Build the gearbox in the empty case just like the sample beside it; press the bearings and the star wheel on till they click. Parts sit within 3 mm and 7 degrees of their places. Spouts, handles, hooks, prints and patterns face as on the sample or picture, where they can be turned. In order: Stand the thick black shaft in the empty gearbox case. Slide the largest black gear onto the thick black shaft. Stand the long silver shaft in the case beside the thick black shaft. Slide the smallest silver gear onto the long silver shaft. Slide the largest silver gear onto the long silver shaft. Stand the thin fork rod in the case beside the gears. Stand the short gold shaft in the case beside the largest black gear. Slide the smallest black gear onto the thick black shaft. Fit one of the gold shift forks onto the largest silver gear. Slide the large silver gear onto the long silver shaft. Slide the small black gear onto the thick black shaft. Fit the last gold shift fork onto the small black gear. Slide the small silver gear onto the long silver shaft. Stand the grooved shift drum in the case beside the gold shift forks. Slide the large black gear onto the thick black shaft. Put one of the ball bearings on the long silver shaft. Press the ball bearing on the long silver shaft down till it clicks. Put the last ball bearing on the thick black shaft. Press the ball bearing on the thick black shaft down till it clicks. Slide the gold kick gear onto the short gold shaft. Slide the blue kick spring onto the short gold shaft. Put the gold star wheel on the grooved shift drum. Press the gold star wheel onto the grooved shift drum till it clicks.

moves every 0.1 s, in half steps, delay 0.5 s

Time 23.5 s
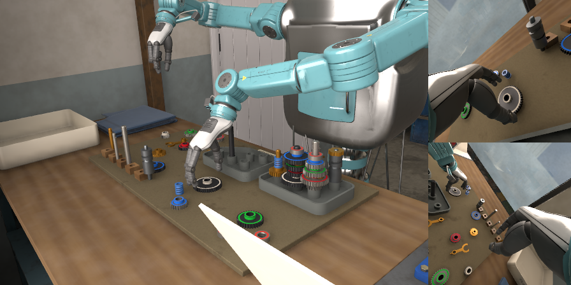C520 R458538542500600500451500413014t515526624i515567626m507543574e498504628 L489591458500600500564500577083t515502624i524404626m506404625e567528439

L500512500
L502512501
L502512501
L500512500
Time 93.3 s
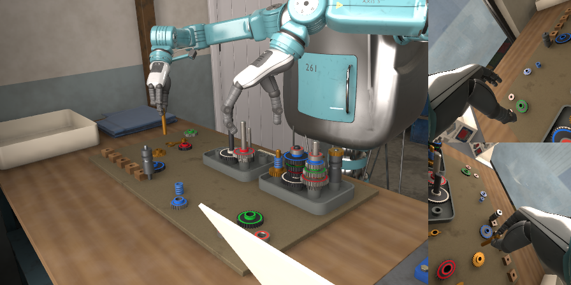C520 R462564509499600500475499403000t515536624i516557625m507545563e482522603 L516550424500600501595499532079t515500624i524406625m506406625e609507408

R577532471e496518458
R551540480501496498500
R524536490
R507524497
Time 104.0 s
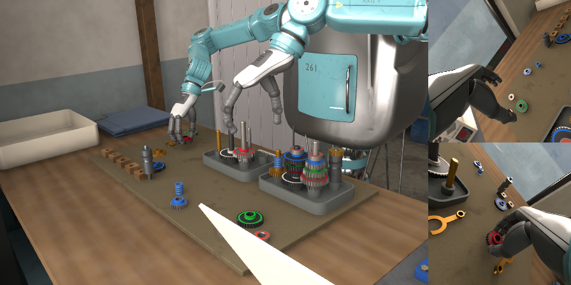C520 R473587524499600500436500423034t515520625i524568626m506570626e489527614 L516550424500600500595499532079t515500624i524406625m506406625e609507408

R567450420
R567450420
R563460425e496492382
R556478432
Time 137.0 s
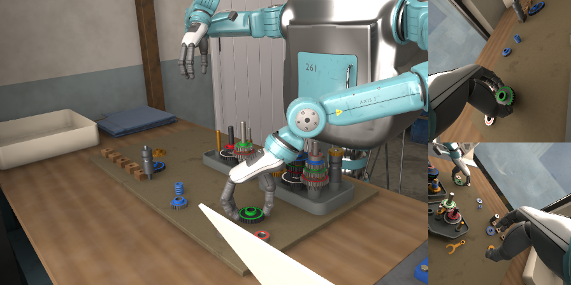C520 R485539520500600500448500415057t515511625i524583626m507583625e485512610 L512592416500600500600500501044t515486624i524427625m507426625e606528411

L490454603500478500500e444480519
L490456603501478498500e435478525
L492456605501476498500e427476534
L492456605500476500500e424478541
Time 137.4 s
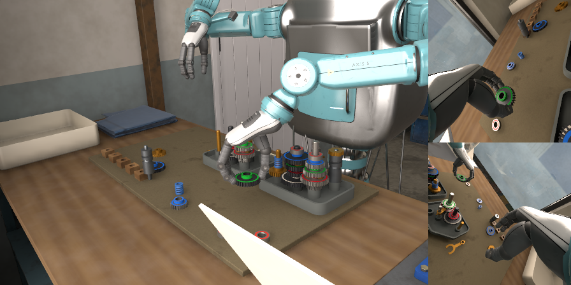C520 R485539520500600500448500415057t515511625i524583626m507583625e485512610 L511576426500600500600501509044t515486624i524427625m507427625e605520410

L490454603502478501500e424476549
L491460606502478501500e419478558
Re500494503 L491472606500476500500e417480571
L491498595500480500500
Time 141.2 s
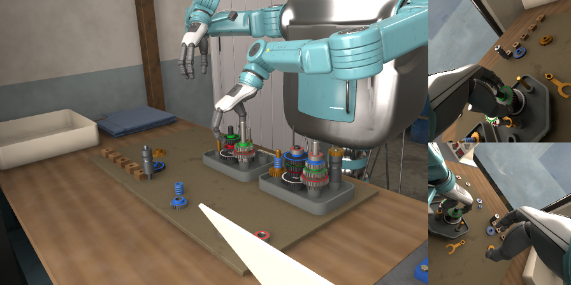C520 R485539520500600500448500415057t515511625i524583626m507583625e485512610 L506579485500600500586500551044t515486624i524427625m507427625e568523436

Lt500493499i500503499m500504499
L500498500t501500500i500501500m500501500
Lt500501500i500499500m500499500
Lt500501500i500498500m500498500
Lt500501500i500497500m500497500
Lt500502500i500497500m500497500
Lt500507500i500490500m500490500
Lt500505500
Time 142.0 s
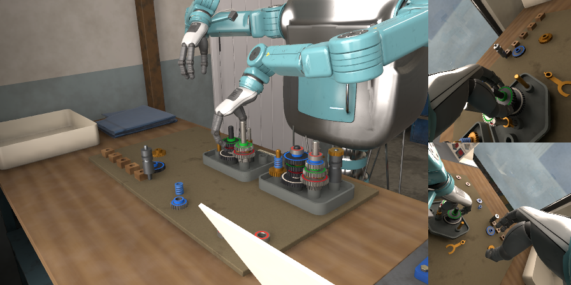C520 R485539520500600500448500415057t515511625i524583626m507583625e485512610 L506579485500600500586500551046t515487624i524426625m507426625e568523436

Lt500502500
hold
L500492500
L500478500
L501456496
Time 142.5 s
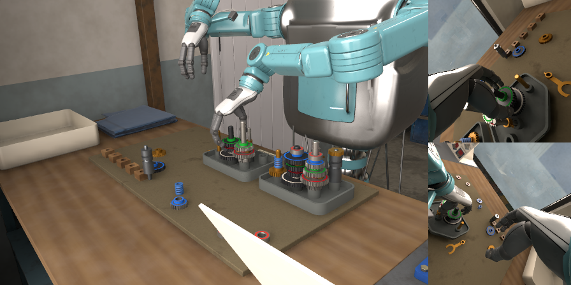C520 R485539520500600500448500415057t515511625i524583626m507583625e485512610 L506579485500600500586500551058t515492624i524419625m507419626e568523436

L503434490
R499508494500506500500 L508422471e516452474
R496522485500512500500 L513422443500498500500
R494542474500522500500 L519436418500496500500
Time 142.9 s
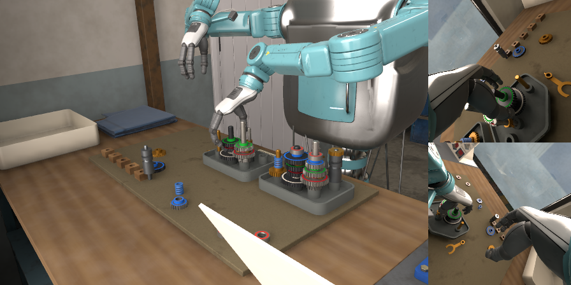C520 R485539520500600500448500415057t515511625i524583626m507583625e485512610 L506578485500600500586500551063t515492624i524415625m507415625e568523436

R494558467500530500500 L524456401500494500500
R497566466500534500500 L524472394500494500500
R501568471499536502500 L526478391500494500500e577484444
R503570478500538503500 L526478391500494500500
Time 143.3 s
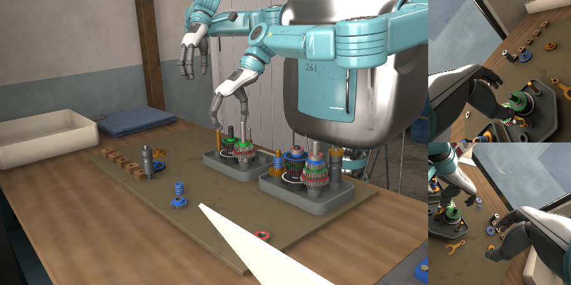C520 R485540519500600500445500416057t515511625i524583626m507583625e484512609 L507565481500600500586500551063t515492624i524415625m507415625e569516433

R508570486502538501500 L526478391498494499500
R512572494500538500500 L525480393498494499500
R517574500500538500500 L525480393500494500500
R521578508500536500500e504544466 L526482395500494500500e566492476
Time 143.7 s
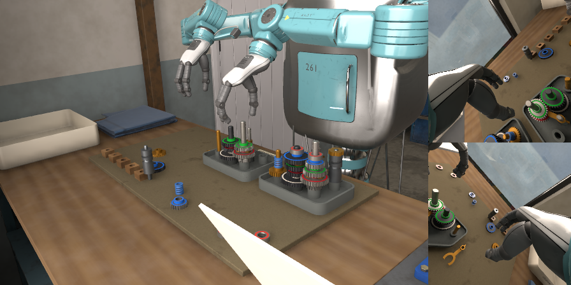C520 R484552513501600500429501430057t515511625i524583626m507583625e481517601 L512556460499600500584500554063t515492624i524415625m507415625e581511421

R524586515500536500500e509548474 L523486399500494500500e560492481
R522586518500530500500e513550482 L519492415500494500500
R517578514500522500500e514544490 L514500439
R510560510500512500500e511530495 L508506464
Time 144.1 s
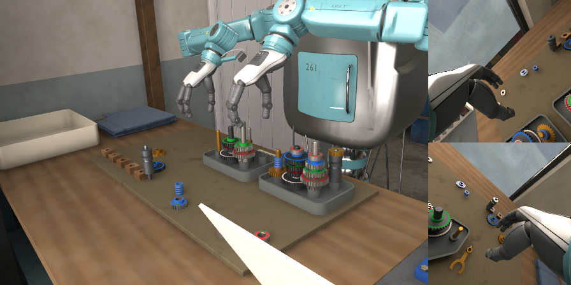C520 R486567510500600500412500452057t515511625i524583626m507583625e480525591 L517552438500600500582500558063t515492624i524415625m507415625e597509412

R504538505 L503504485
R502520501 L501502496
R500508500
hold
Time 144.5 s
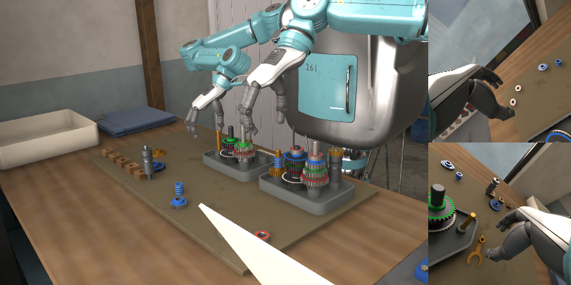C520 R491586513500600500403500475057t515511625i524583626m507583625e482537585 L522549417500600500579500561063t515492624i524415625m507415625e611508408

hold
hold
hold
R500510500
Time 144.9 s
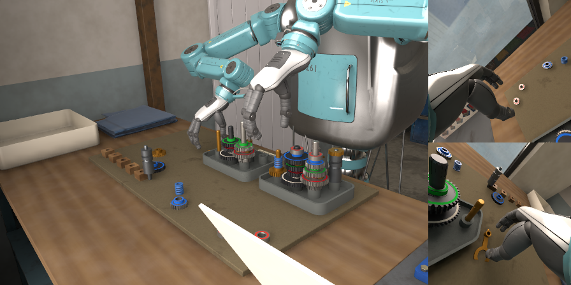C520 R491592514500600500403500477057t515511625i524583626m507583625e483539585 L522550415500600500579500561063t515492624i524415625m507415625e612509407

R498520499499500502500
R498522499
R500516500
R499510502
R498506503
R494502508
R491500513
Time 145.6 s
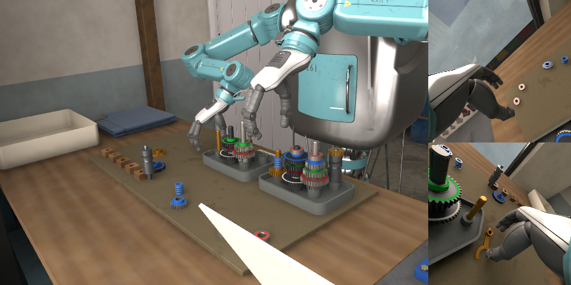C520 R491594514500600500403500477057t515511625i524583626m507583625e483540585 L522550415500600500579500561063t515492624i524415625m507415625e612509407

R485500514
R480500515
R477500515
R474500513
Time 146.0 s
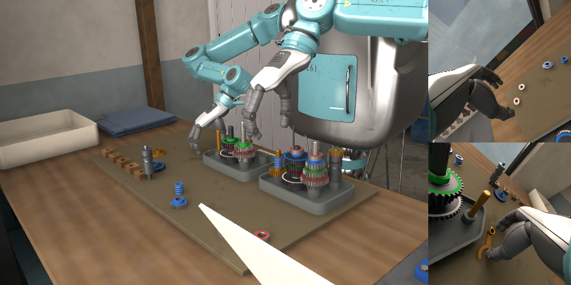C520 R491596514500600500403500477057t515511625i524583626m507583625e484541586 L522550415500600500579500561063t515492624i524415625m507415625e612509407

R471500509
R471498506
R473498503
R473500500
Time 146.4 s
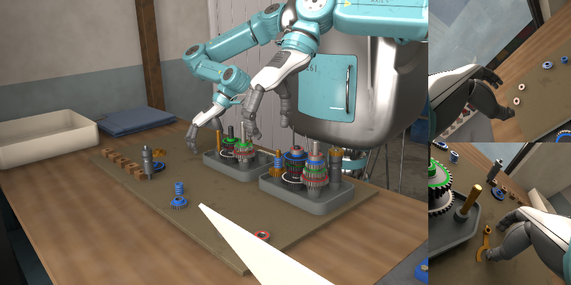C520 R488596517500600500403500477057t515511625i524583626m507583625e484540590 L522550415500600500579500561063t515492624i524415625m507415625e612509407

R478502497
R483500496
R490500497
hold
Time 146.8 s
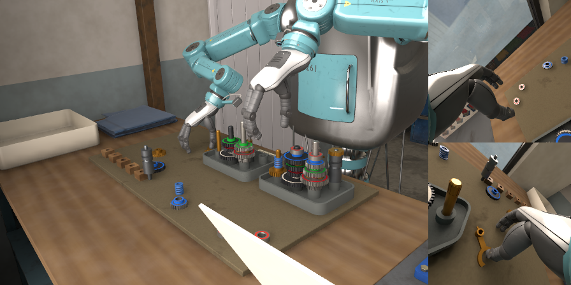C520 R482596519500600500403500477057t515511625i524583626m507583625e484538594 L522550415500600500579500561063t515492624i524415625m507415625e612509407

hold
R500500500
hold
hold
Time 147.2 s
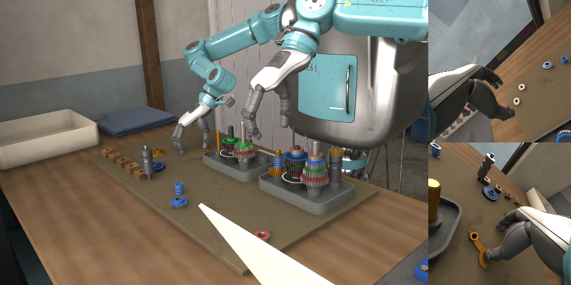C520 R478596518500600500403500477057t515511625i524583626m507583625e484537595 L522550415500600500579500561063t515492624i524415625m507415625e612509407

R504484501t500505500i500495500m500494500e497488498
R511468498t500511500i500489500m500489500
R522456483500496500500t500511500i500488500m500488500
R534456466500492500500t500502500i500499500m500499500
R541476456500490500500t501507499i500497499m500496499
R545504458501490498500t500503500i500498500m500498500
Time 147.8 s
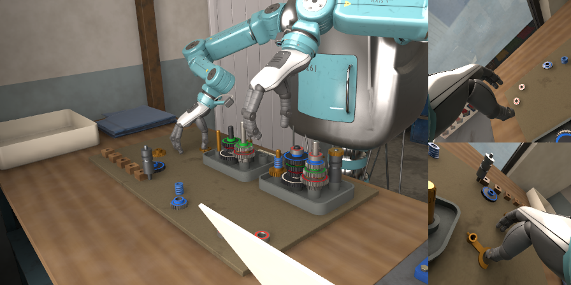C520 R477596518500600500403500477057t515511625i524583626m507583625e484537595 L522550415500600500579500561063t515492624i524415625m507415625e612509407

R529518474t500503499i500496499m500497499
R513520489500498500500t500506499i499494499m500495499
R503514500t500502500i500499500m500499500
R500506500t500506499i500498500m500498500
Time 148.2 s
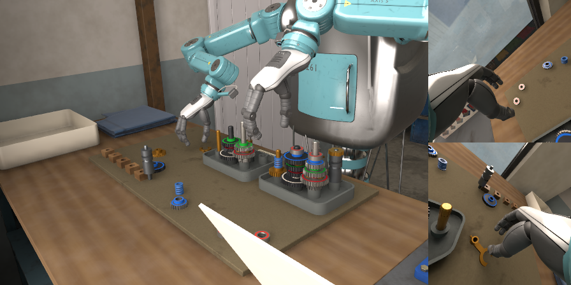C520 R481589515500600500403499474037t515520625i524572626m507572626e482535591 L522550415500600500579500561063t515492624i524415625m507415625e612508408

Rt500497501i500502501m500502501
hold
hold
hold
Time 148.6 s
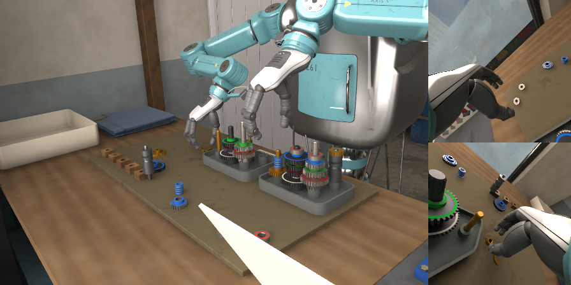C520 R488590509500600500405500470030t515524624i524569625m507570625e482538585 L522550415500600500579500561063t515492624i524415625m507415625e612508408

R500512500500498500500t500506500i500494500m500495500e498498499
R500524500
R500524500t500506500i500494500m500495500
R503518500t500505500i500494500m500495500
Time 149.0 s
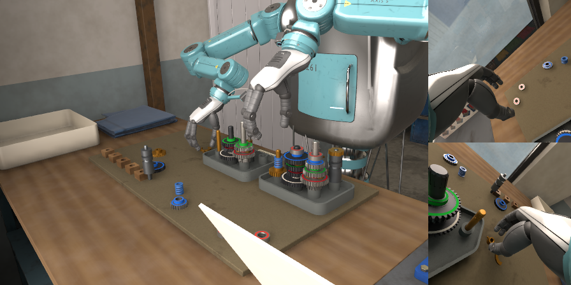C520 R488591509500600500405500470031t515524625i523570626m507570625e483538585 L522550415500600500579500561063t515492624i524415625m507415625e612508408

R501510498t500505500i500494500m500495500
R500504500t500505500i500494500m500495500
Rt500505500i500493500m500495500
Rt500501500i500498500m500495500
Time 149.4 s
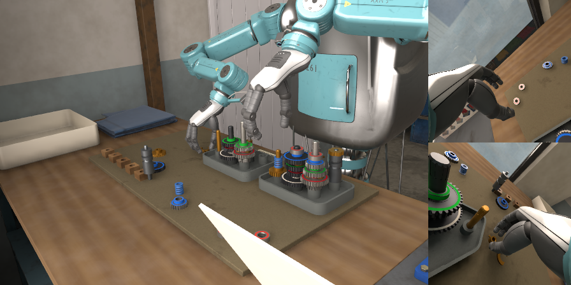C520 R488594509500600500405500469022t515529625i523565626m507566625e482539585 L522550415500600500579500561063t515492624i524415625m507415625e612509407

Ri500499499m500494500
Rt500506498i500495498m500498499
Rt501513496i499492498m499497498
Rt501517495i498491498m499496497
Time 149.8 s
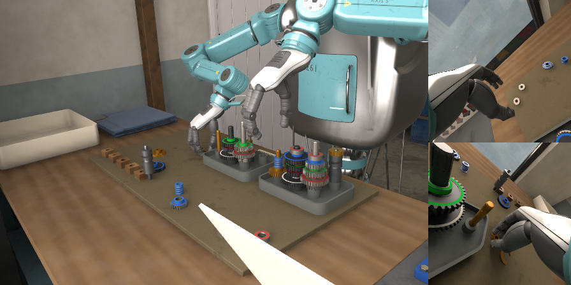C520 R488596509500600500405500469011t515533625i524559626m507560625e483540584 L522550415500600500579500561063t515492624i524415625m507415625e612509407

Rm499495497
hold
Rm500494497
Rt503515495i498491496
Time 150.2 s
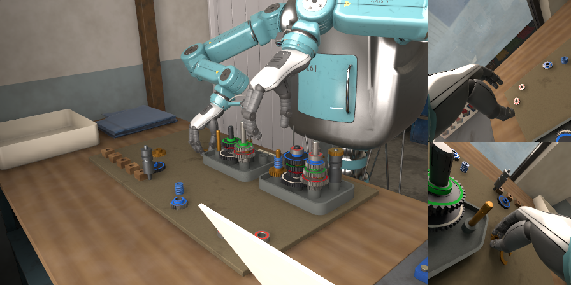C520 R488596509500600500405500469008t515534625i524556626m507557626e483540585 L522550415500600500579500561063t515492624i524415625m507415625e612509407

hold
hold
R500486500t503516495i498491497
R501468498500498500500m500493497
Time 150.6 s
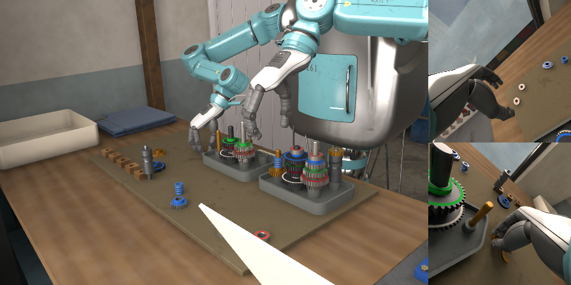C520 R488596509500600500405500469007t514535625i524556626m506558625e483540585 L522550415500600500579500561063t515492624i524415625m507415625e612509407

R505444496500492500500i498490497
R510428493500486500500t503516494
R517426487500476500500t503517494i498489496e488460496
R522434483500466500500t503518494
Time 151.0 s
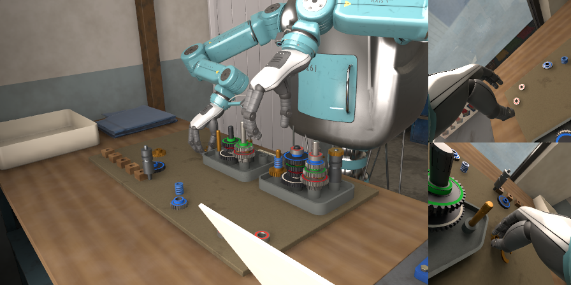C520 R488596509500600500405500469007t514535625i524556626m506558625e483540585 L522550415500600500579500561063t515492624i524415625m507415625e612509407

R526446481499462502500m499492496
R528458481497462500500
R527466480498462499500
R526472481498462499500
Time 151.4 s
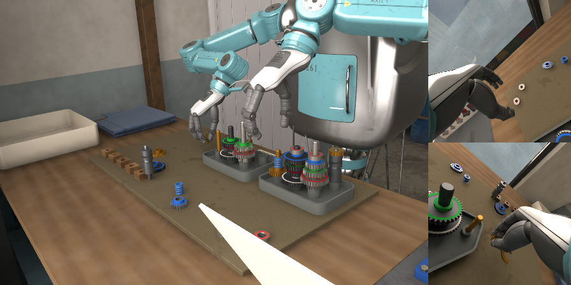C520 R490582508500600500409500459007t515535624i524556626m507558625e481534585 L522550415500600500579500561063t515492624i524415625m507415625e612509407

R526476481497462500500
R527478480497462500500
R527480480500462500500
R526480481500462500500e496480499
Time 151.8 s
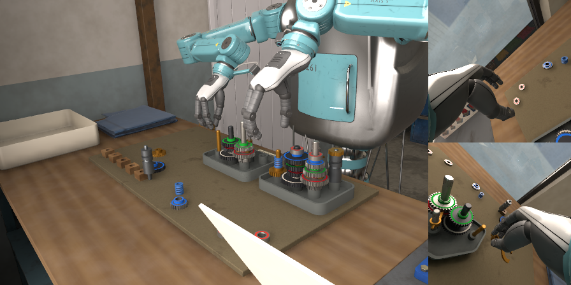C520 R495573504499600499421499439006t515535625i525556626m507557625e480529585 L522550415500600500579500561063t515492624i524415625m507415625e612509408

R526482481498462499500
R526482481497462500500
R526482481497462500500
R527482480498462499500
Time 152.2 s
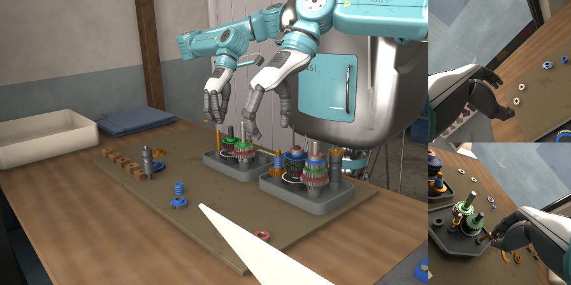C520 R500568500500600497440498420006t515535625i525556626m507557625e479527586 L522550415500600500579500561063t515492624i524415625m507415625e612509408

R527482480498462499500t504518493i497489495
R526484481498462499500
R526484481497462498500
R527486480497462498500
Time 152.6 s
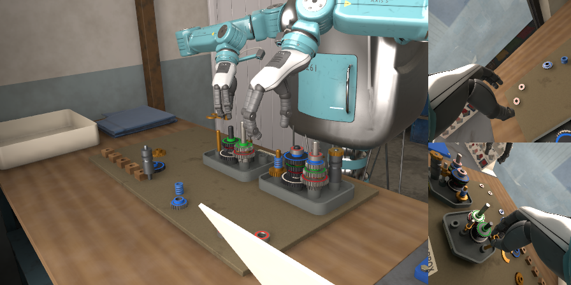C520 R506565496500600497465497407006t515535625i525556626m507557625e478523585 L522550415500600500579500561063t515492624i524415625m507415625e612508408

R527490480498462499500
R526494481498462499500
R523500482498466499500e498494479
R518506486498472499500
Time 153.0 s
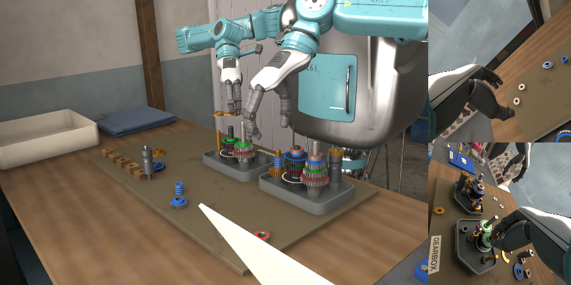C520 R511561492502600496491496400006t515535624i525556626m507557625e478522583 L522550415500600500579500561063t515492624i524415625m507415625e612508408

R511514491500480500500
R507520497500490500500
R503516500
R501508498
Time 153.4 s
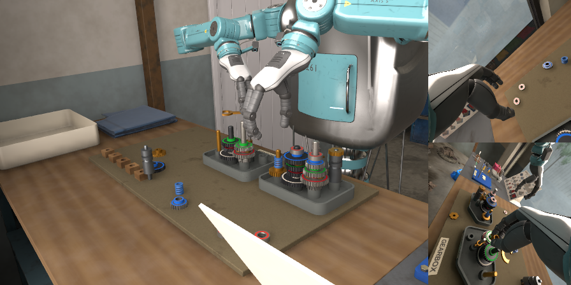C520 R517559488504600495518495402006t515535624i525556626m507557625e478521579 L522550415500600500579500561063t515492624i524415625m507415625e612508408

R500502500500500500500
R500502500
R500500500
hold
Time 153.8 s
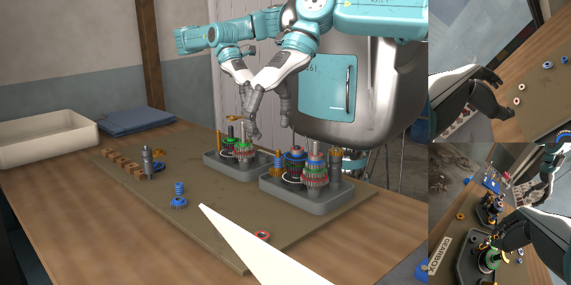C520 R519562487505600496530494405006t515535624i525556626m507557625e478522577 L522550415500600500579500561063t515492624i524415625m507415625e612509407

hold
R500502500
R499506502498498499500
R499512502500496497500
R497512500500496497500
R497512500498496499500
R499512502
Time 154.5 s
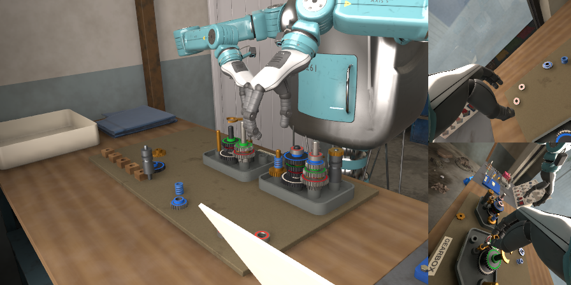C520 R519563487505600496530494405006t515535624i525556626m507557625e478522577 L522550415500600500579500561063t515492624i524415625m507415625e612509407

R499512502
R500512500
R500512500
R500512500
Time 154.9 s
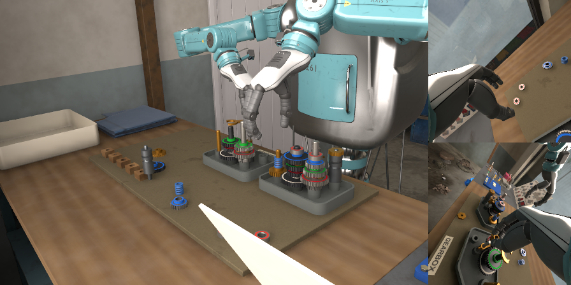C520 R519565487506600495532493405006t515535624i525556626m507557625e478523577 L522550415500600500579500561063t515492624i524415625m507415625e612509407

R500512500
R500512500
R500508500
R500504500
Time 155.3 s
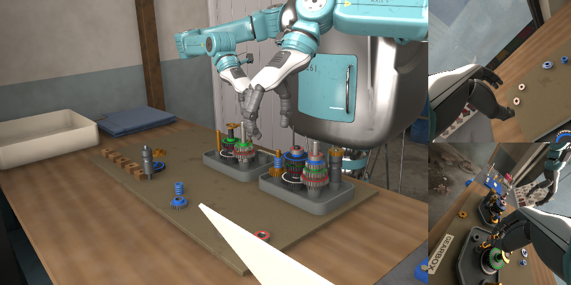C520 R518567487507600495533493406006t515535624i525556626m507557625e478525578 L522550415500600500579500561063t515492624i524415625m507415625e612509407

hold
hold
R500500500
R500508500
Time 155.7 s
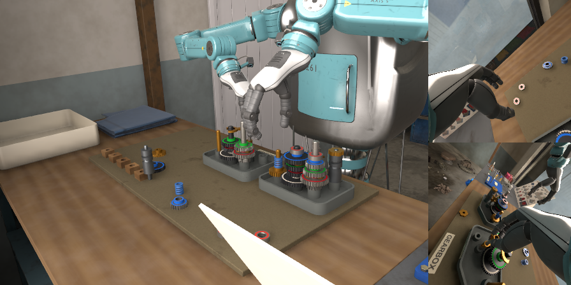C520 R519570487507600495533493406006t515535624i525556626m507557625e478526578 L522550415500600500579500561063t515492624i524415625m507415625e612509407

R500516500
R500516500
R500512500
R500508500
R500506500
